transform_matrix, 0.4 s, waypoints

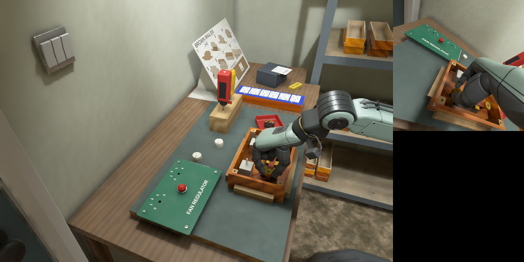R 190 418 84, 0 0 -100, 63 78 0, 8, tips 20 36 148, 21 72 150, 8 53 77, -13 50 69. Base. Camera -341 648 649, 80 -5 -60, -10 -99 -6
matrix: -0.779 0.627 -0.003 0.190 0.627 0.779 0.000 0.418 0.003 -0.001 -1.000 0.084; gripper: 0.008; thumb: 0.020 0.036 0.148; index: 0.021 0.072 0.150; middle: 0.008 0.053 0.077; ring: -0.013 0.050 0.069
base: 0.000 0.000 0.000

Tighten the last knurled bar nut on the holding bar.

matrix: -0.695 0.719 -0.002 0.191 0.719 0.695 0.003 0.417 0.003 0.001 -1.000 0.084; gripper: 0.000; thumb: 0.022 0.048 0.145; index: 0.023 0.060 0.146; middle: 0.008 0.054 0.076; ring: -0.013 0.052 0.068
